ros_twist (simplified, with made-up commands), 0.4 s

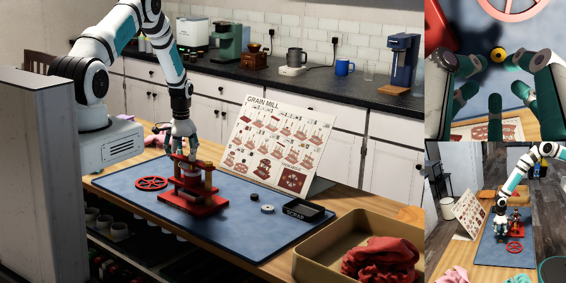R 625 189 99, 1 0 -100, 97 24 1, 41, tips 0 -29 147, 27 -9 146, 17 23 146, -17 23 146, -28 -9 146. Base. Camera -710 -1021 804, 73 59 -34, 63 -78 0

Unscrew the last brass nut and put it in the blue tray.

twist: {linear: {x: -0.050, y: -0.097, z: 0.204}, angular: {x: 0.00, y: 0.00, z: -1.83}}
gripper: {position: 0.042}
thumb: {thumb_x: 0.000, thumb_y: 0.000, thumb_z: 0.000}
index: {index_x: 0.000, index_y: 0.000, index_z: 0.000}
middle: {middle_x: 0.000, middle_y: 0.000, middle_z: 0.000}
ring: {ring_x: 0.000, ring_y: 0.000, ring_z: 0.000}
little: {little_x: 0.000, little_y: 0.000, little_z: 0.000}
cmd_vel: {linear: {x: 0.000, y: 0.000}, angular: {z: 0.000}}
